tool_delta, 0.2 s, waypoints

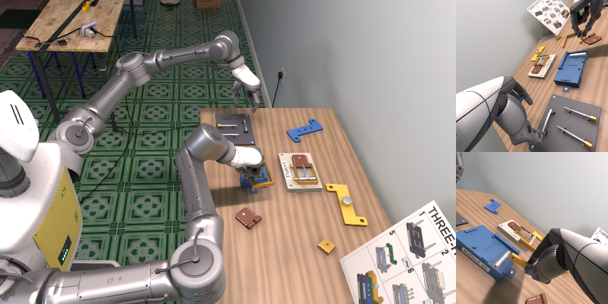R 125 777 718, 19 98 6, 96 -20 20, 0, tips 18 44 133, 18 58 135, 7 48 68, -11 47 60. L 118 758 1054, 0 100 0, -87 0 50, 37, tips 13 -14 134, 16 -87 136, 7 -47 80, -11 -43 72. Base. Camera 870, 5 69 72, 100 -7 0

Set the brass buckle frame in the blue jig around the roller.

R550490500495498510500t503533483i507465479m500500500r500500500 L500500499500500500499t500499500i500500500m500501500r500500500 B500500500
